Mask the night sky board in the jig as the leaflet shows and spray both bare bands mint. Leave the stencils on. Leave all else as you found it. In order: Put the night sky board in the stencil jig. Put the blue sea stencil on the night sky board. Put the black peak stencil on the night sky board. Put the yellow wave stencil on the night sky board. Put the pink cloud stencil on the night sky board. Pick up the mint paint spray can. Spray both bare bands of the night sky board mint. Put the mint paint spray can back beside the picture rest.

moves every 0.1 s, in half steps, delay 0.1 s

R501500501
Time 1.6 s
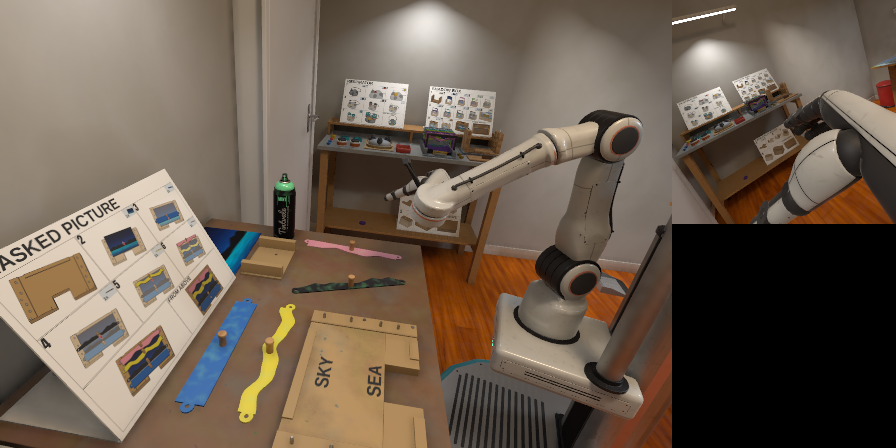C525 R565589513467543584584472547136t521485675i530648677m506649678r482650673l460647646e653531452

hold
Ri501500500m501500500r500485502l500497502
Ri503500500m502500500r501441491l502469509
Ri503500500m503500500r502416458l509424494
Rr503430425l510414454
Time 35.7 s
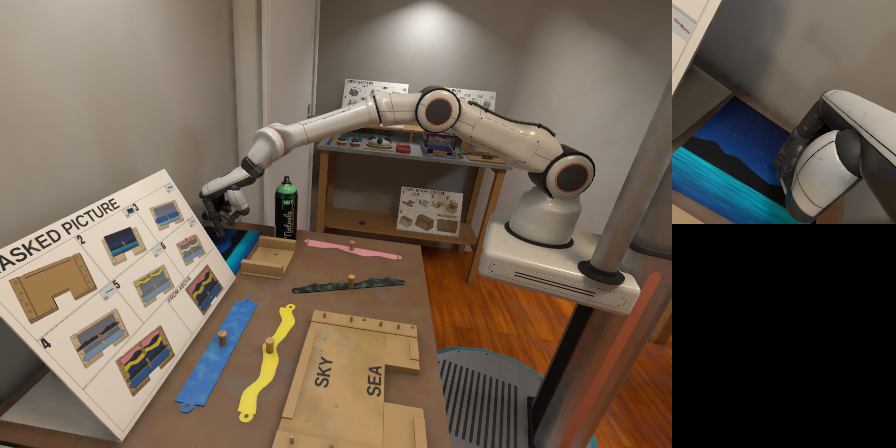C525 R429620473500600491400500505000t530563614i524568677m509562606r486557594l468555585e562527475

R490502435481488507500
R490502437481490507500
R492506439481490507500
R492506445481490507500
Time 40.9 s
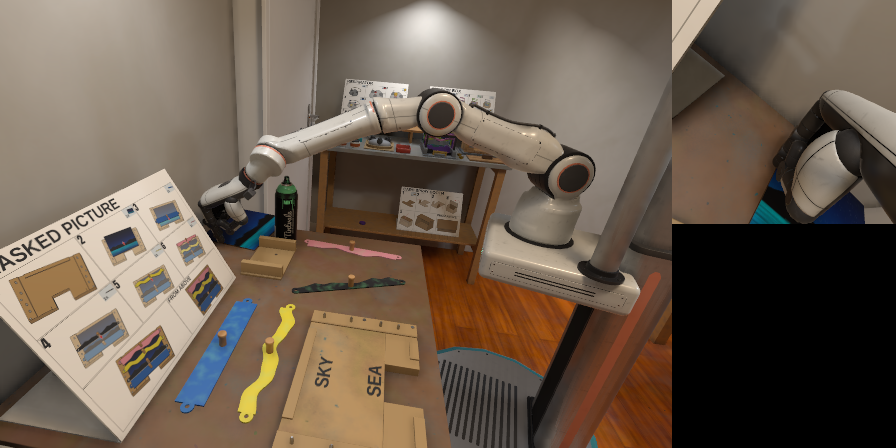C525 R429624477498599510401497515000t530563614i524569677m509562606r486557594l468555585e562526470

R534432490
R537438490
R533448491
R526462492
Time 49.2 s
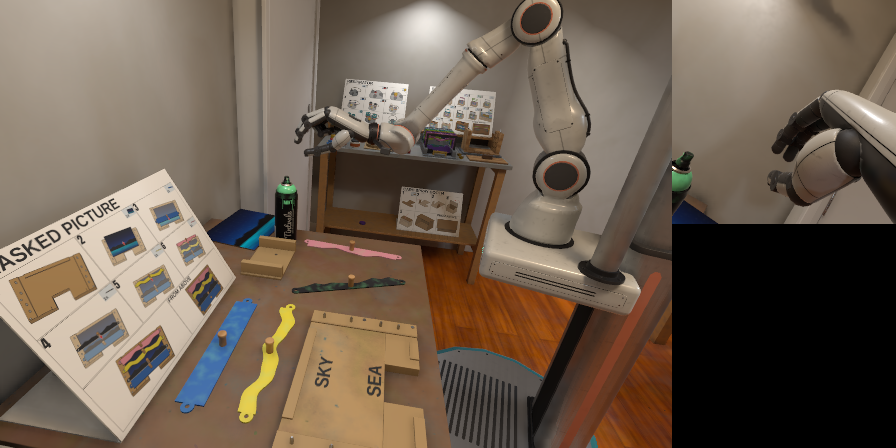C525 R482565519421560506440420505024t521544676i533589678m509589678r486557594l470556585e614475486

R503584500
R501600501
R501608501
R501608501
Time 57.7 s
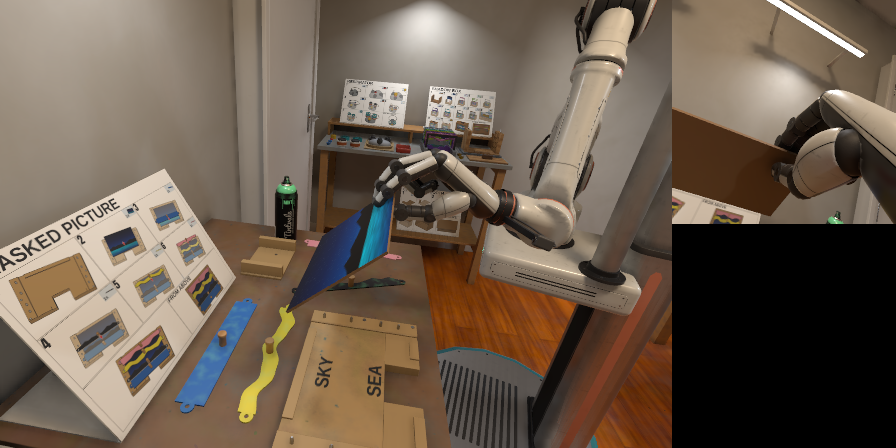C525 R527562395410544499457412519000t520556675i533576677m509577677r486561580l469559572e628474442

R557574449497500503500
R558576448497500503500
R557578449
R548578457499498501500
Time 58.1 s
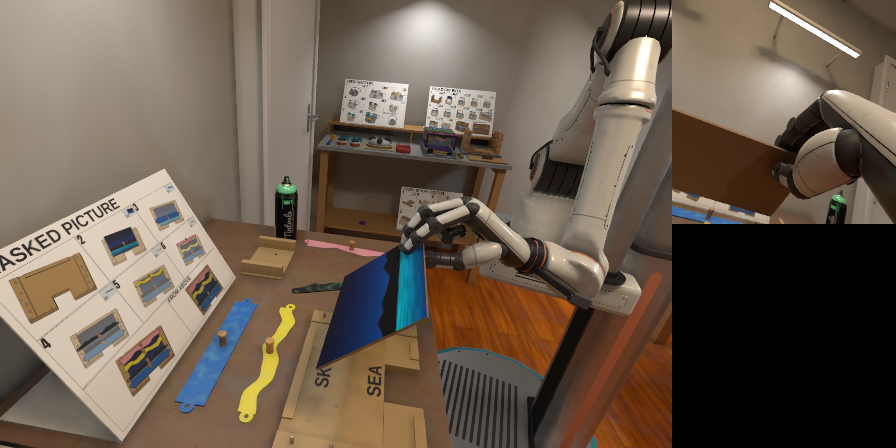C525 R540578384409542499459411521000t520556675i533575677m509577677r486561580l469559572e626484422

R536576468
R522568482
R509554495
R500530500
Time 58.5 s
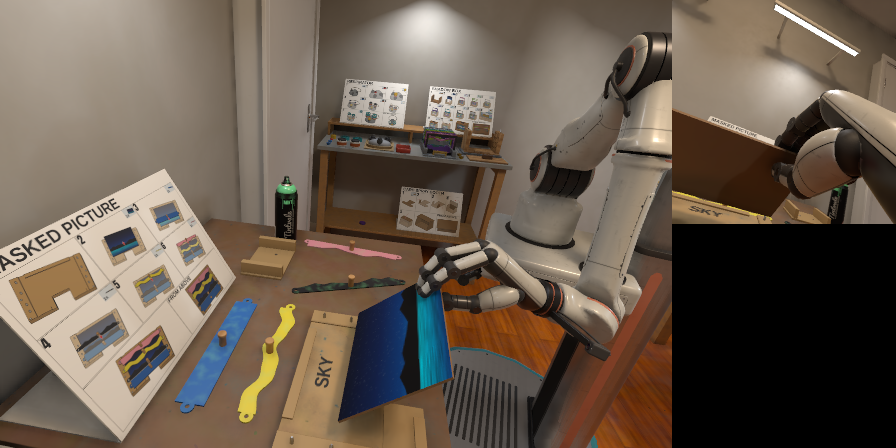C525 R547593378409541498460411521000t520556675i533575677m509577677r486561580l469559572e627497405

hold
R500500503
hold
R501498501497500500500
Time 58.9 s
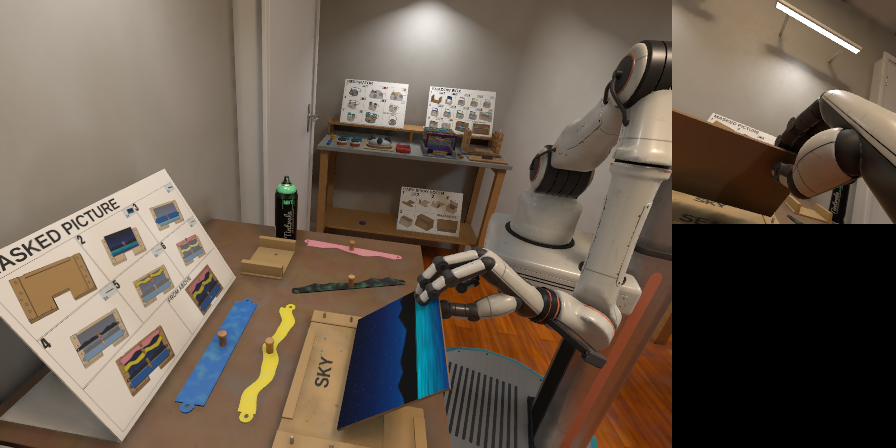C525 R547596378409541498459411521000t520556675i533575677m509577677r486561580l469559572e627500403

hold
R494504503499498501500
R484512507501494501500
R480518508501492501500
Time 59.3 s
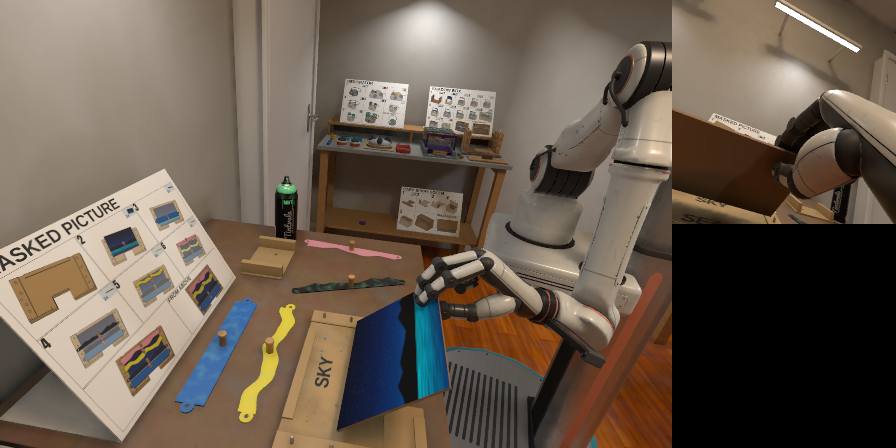C525 R546597378409541497459411521000t520556675i533575677m509577677r486561580l469559572e626500403

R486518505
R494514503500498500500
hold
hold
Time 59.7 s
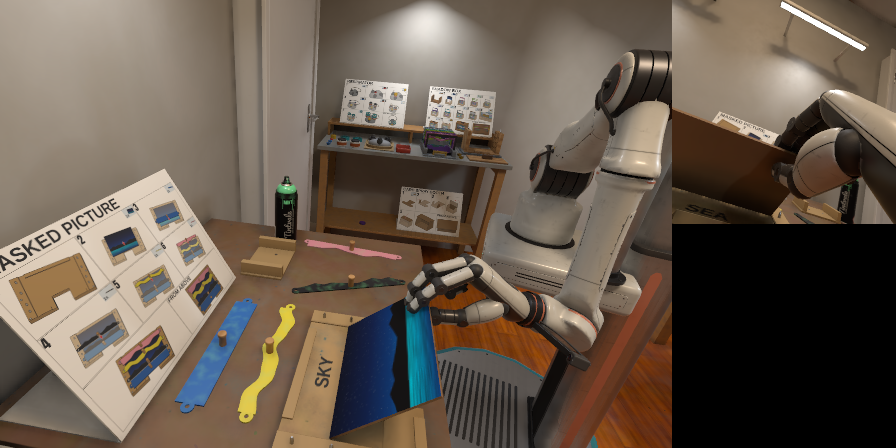C525 R544600378409541494459411519000t520556675i533575677m509577677r486561580l469559572e623503401

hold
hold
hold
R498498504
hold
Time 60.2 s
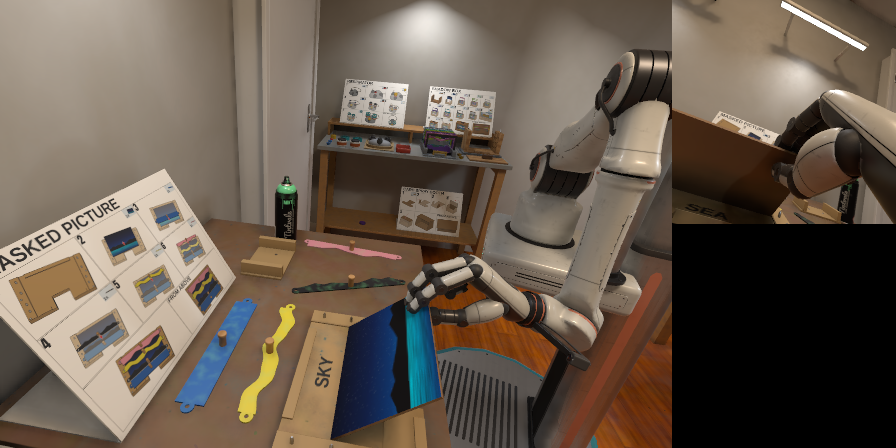C525 R544600378409541494459411519000t520556675i533575677m509577677r486561580l469559572e623503401

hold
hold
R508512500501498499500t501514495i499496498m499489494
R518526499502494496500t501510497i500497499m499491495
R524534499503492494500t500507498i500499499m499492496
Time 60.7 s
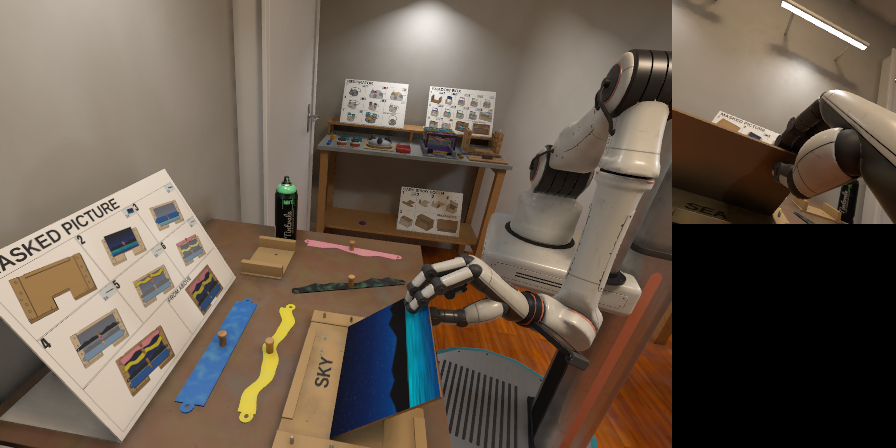C525 R544601378409542494458411518000t520556675i533576677m509577677r486561580l469559572e623504401

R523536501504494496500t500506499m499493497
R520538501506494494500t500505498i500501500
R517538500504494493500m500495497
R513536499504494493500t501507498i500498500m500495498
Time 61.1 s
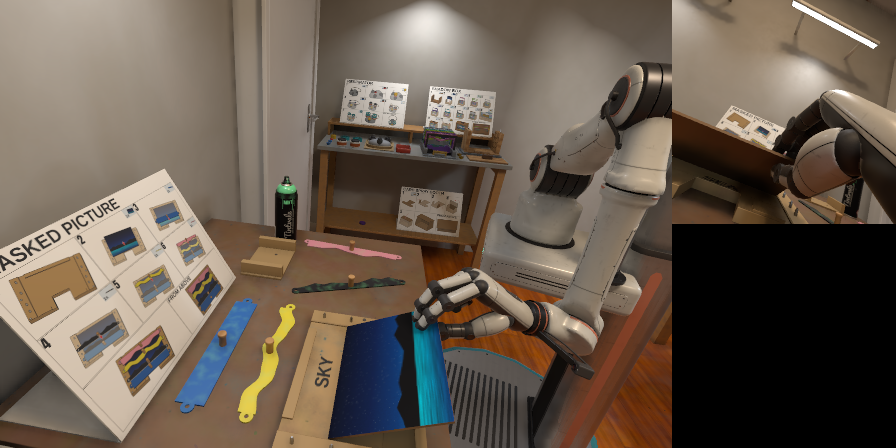C525 R549610378411545491454412512000t520554676i533575676m508576676r486561580l469559572e625508397

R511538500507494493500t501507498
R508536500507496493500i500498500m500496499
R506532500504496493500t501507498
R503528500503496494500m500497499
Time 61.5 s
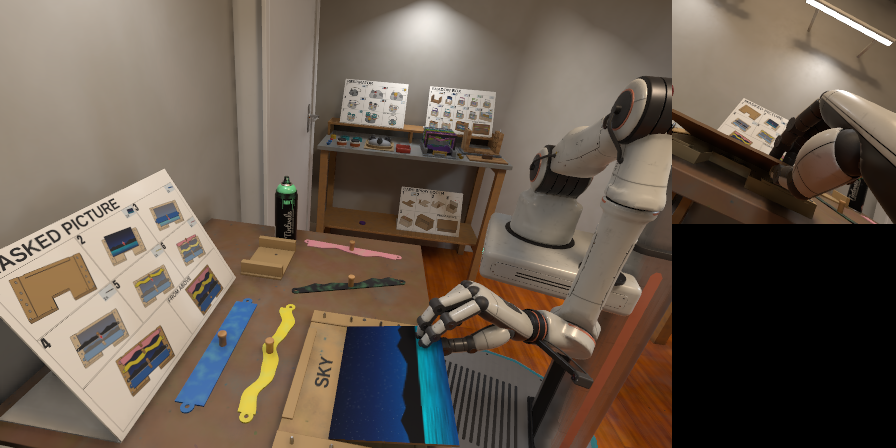C525 R552618377413549490450414506001t520552676i533575677m509575676r486561580l469559572e625513394

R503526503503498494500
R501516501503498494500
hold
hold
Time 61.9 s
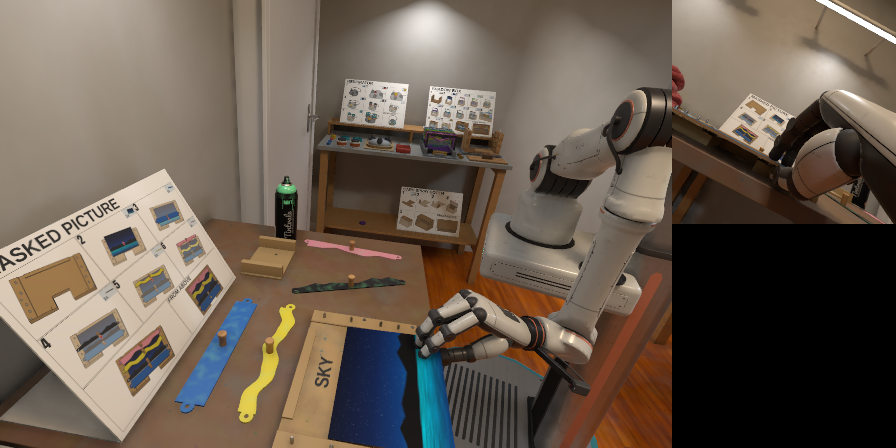C525 R552624377415551490448414503005t520550677i533576677m509578677r486561580l469559572e625516392

R496498501502498490500t501507499i499499500m499495499
R496494501506496483500t500502500i500499500m500498500
R493492501506496480500t500501500i500501500m500501500
R493492501506496480500t500501499
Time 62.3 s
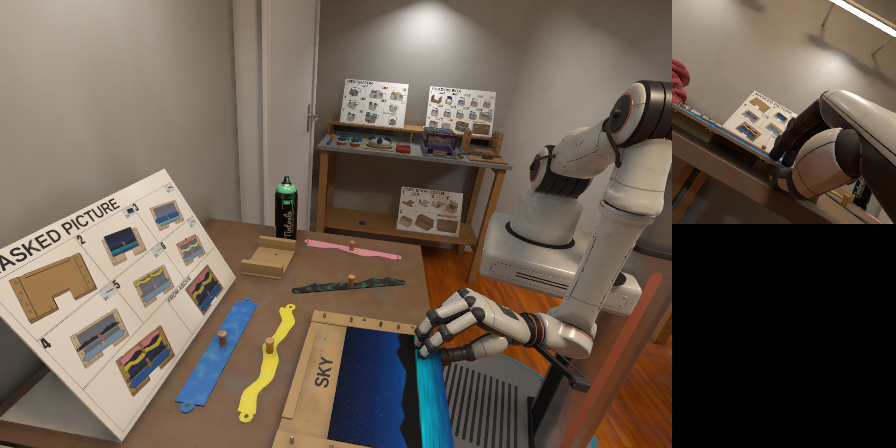C525 R552623377417555491444417500008t520547678i533576678m509578677r486561580l469559572e625512395

R494492500508496479500t500501499i500502500m500502500
R497492500508496482500t500500499i500502500m500502500
R507494499506496486500t501498499i500508500m500506500r500499502l500499502
R518496499502498490500t501497499i500512500m500509500r500496504l500500504
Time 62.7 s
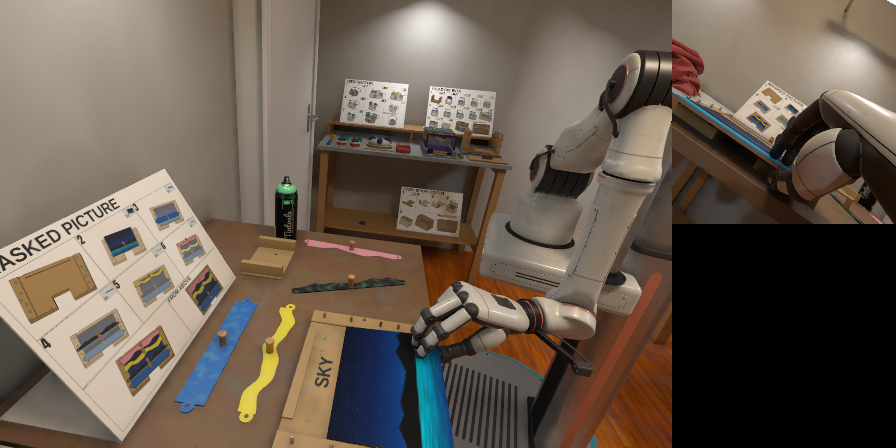C525 R551623377425566492434425494015t520544677i534579678m509581678r486561580l469559572e624503401

R527498496t501497499i500511500r500498508l501497507
R531498498i500505500m500503500r500499506l501499504
R533500497501500499500i500499500r500500504l501498506
R529500492t501500500r500500503l501498505
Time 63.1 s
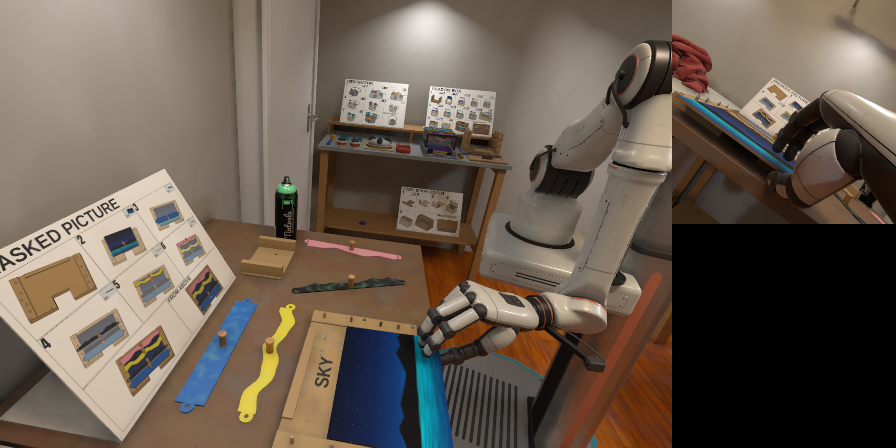C525 R557623376428569492431428493028t521541676i534591678m509589678r486558587l469557579e628500403

R516496474500500497500t500502500r500500503
R503492453500500494500r500500503l500500502
R494488445502500493500r500500503l500500502
R490486443502500493500r500500503
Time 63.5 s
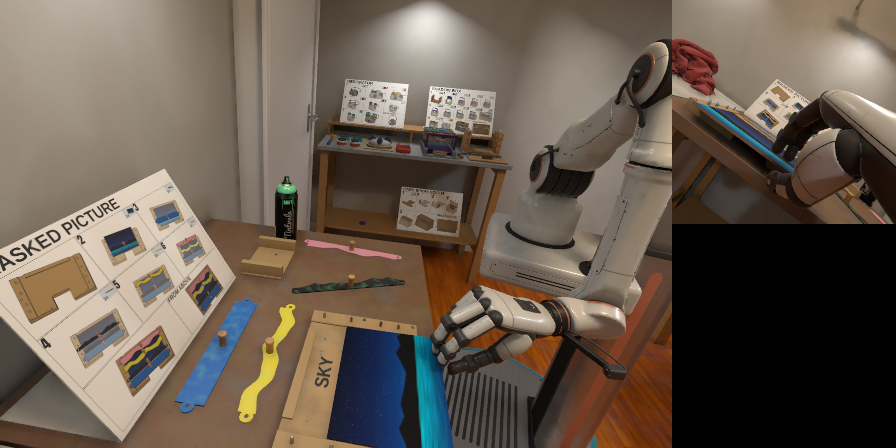C525 R561622370429570492430429492025t522543676i534589678m509589677r486557591l470555584e632499402

R486486444499500493500
R481490454499500493500
R474492475
R469496496500498497500
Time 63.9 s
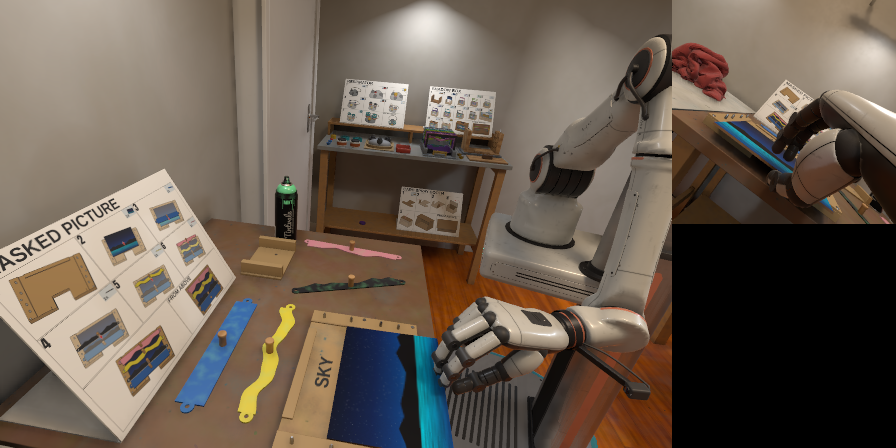C525 R558620358433574493426433492025t521543676i534589678m509589677r486557593l469555585e632497404

R467498506
R469498508
R469498508499500499500
R469500508t500501500
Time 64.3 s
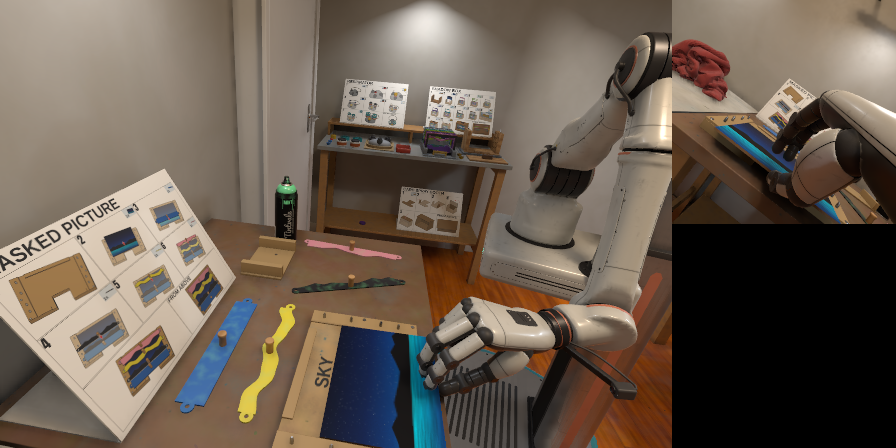C525 R551620357434575493425434491025t521543676i534589678m509589677r486557593l469555585e627497405

R469498508499500499500t500501501
R469498508
R471498508500500497500
R477500505t500502500
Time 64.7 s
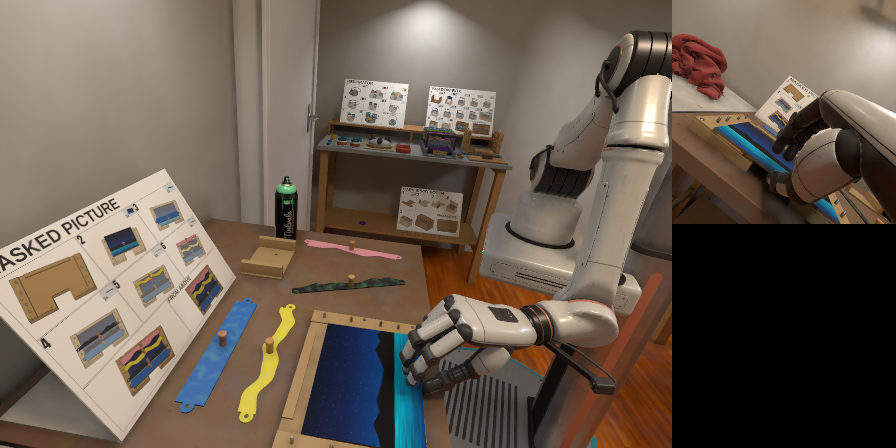C525 R544620358435576493425435492025t521543677i534589678m509589677r486557593l469555585e623497407

R482498504
R487498504
R493498504
R497496503
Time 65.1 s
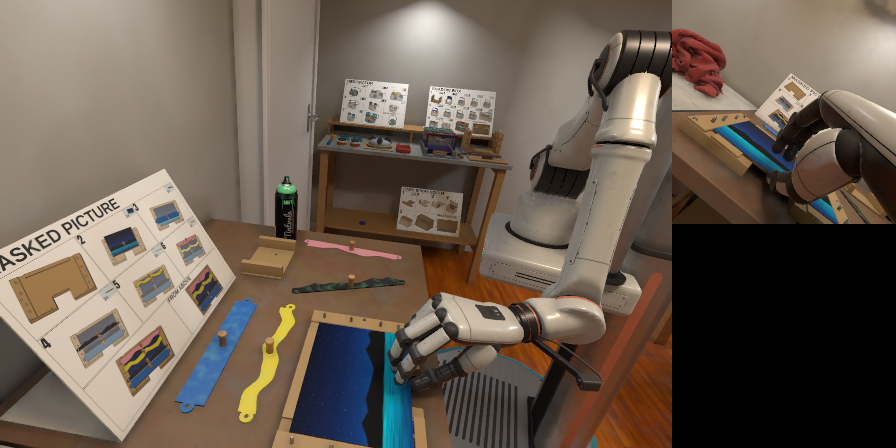C525 R540620359436577493424436491025t522543677i534589678m509589677r486557593l469555585e621496408

R508488500t499502499
R521476499500500500500
R521466499500500497500
R514462500500500494500t500499500
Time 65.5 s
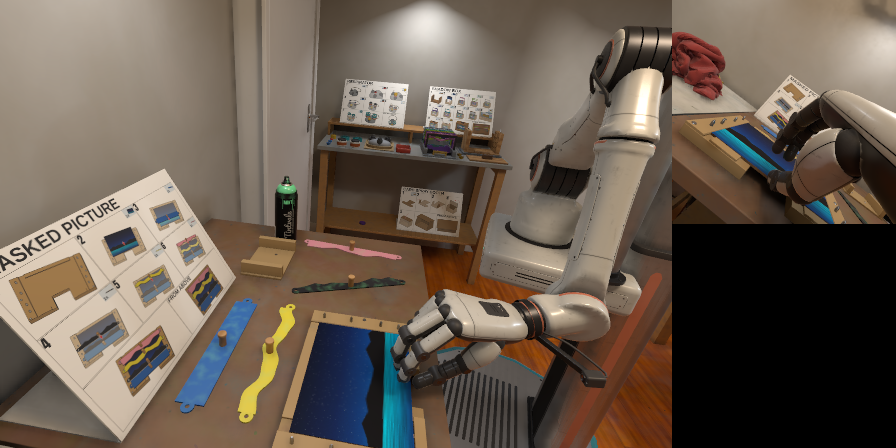C525 R542618358437577493424436491023t521545677i534589678m509589677r486557593l469555585e623494410

R506476500
hold
hold
hold
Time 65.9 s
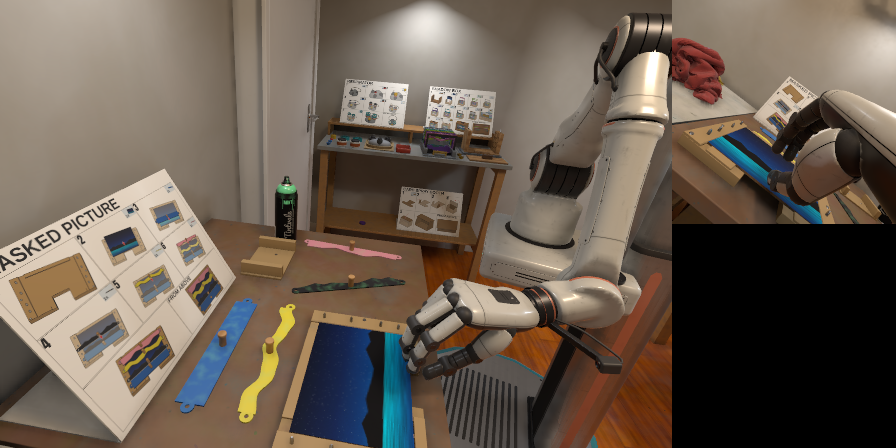C525 R544613358438579493422438491024t521544677i534589678m509589677r486557593l469555585e625490414

Rt508498501i497501501m498494501r500495499l502497499
Ri497501500m498489495
Rt506499500i497500500m498489495r500495499l502497499
R500498503m499489495r500496499l502498500
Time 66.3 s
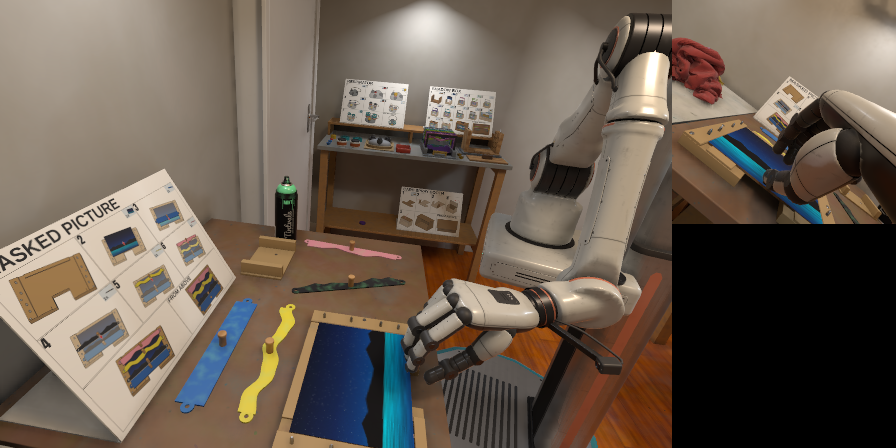C525 R544613358438579493422438491022t528542677i531590678m507580675r486553593l471552584e625490414

Rm500490494r500496500l502498501
Rm500490494r500497501l502498502
Rm500490493r500497502
Rm500491493r500498502l502499502
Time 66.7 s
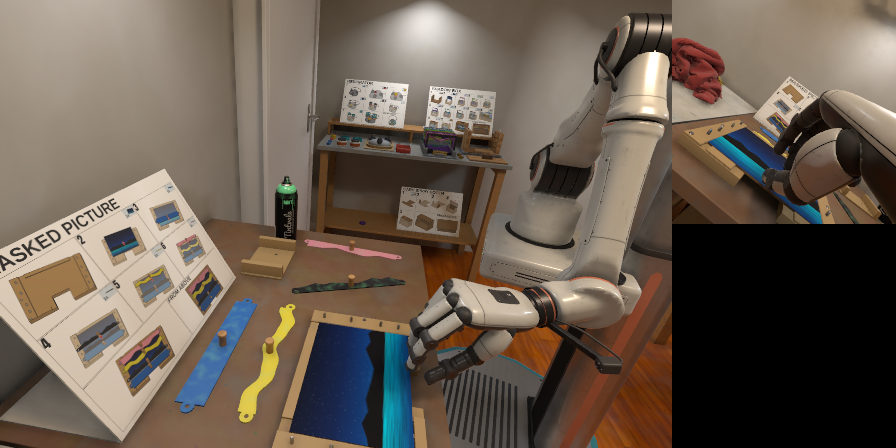C525 R544613358438579493422438491015t529542677i530589678m507568668r487549594l472549585e625490414

Rm501491493l502499503
Rm501491493
Rm502492492
Rm501492492l501500501
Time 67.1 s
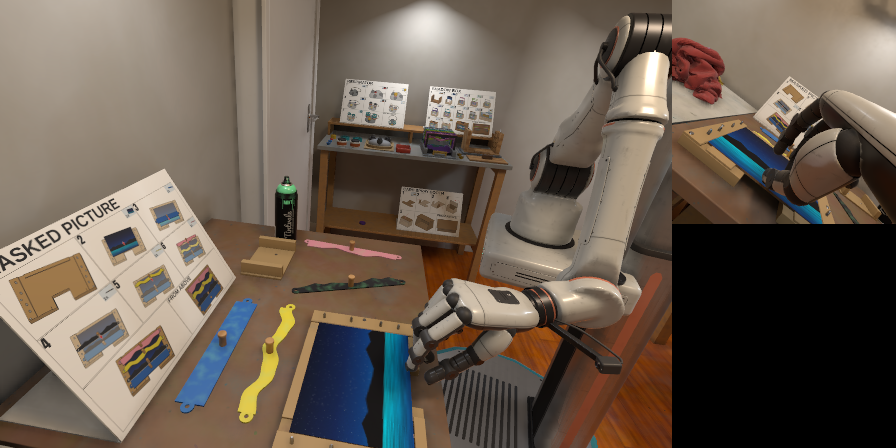C525 R544613358438579493422438491009t529542677i530589678m508556658r487547596l472548588e625490414

R500496503m500493493
R500480503m500494493
R500462503m500494493
R501442501m500494493
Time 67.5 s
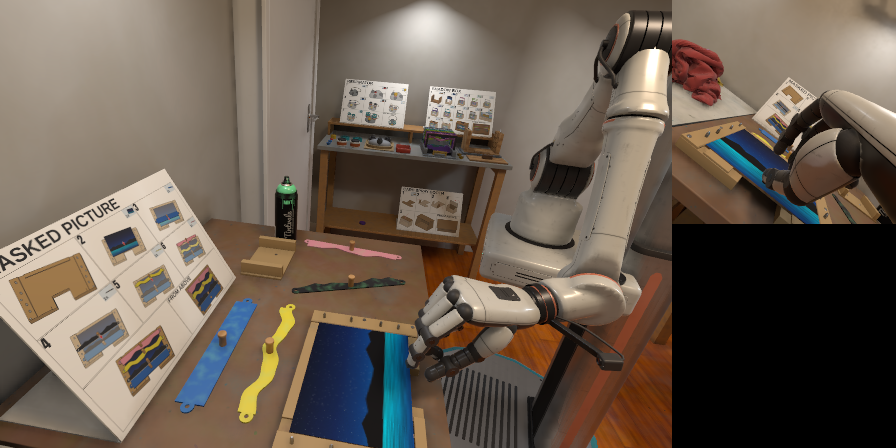C525 R544610358438578493422438491004t529542677i530589678m508547648r487547596l472548588e625489415

R501428501m499495493
R500422503m499497494
R500430503m500498496
R500444503m500499496
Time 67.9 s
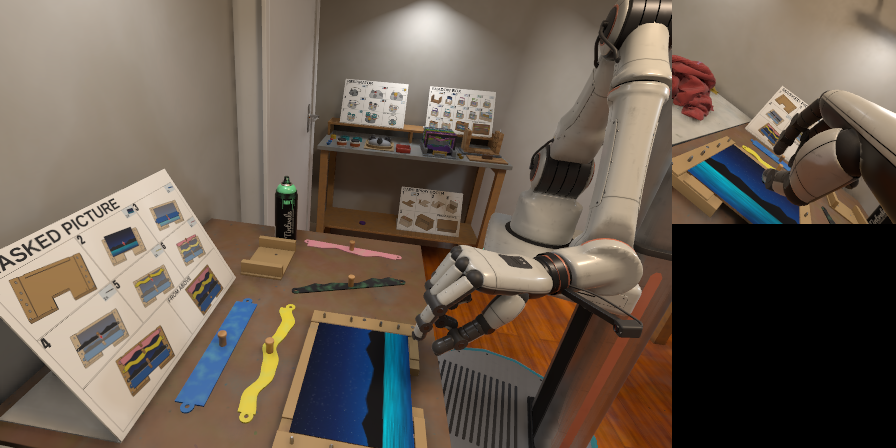C525 R544595358438579493422438491002t529542677i530589678m507541640r487547596l472548588e629481425

R500458503
R500478503m500500497
Rm500500497
Rm500500497
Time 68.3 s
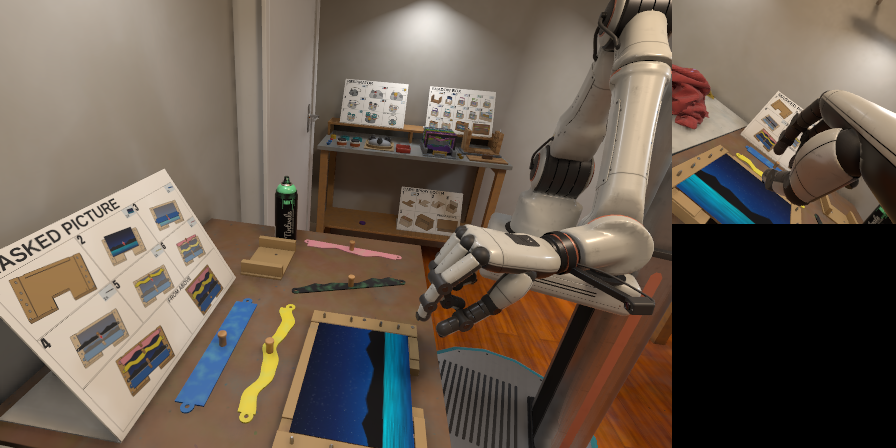C525 R544588358439579493422438491001t529542677i530589678m508540636r487547596l472548588e632477432

R501498501500500500500m500500497
Rm500500497
R500498503m500500497
Rm500500497
Rm500500497
Rm500500497
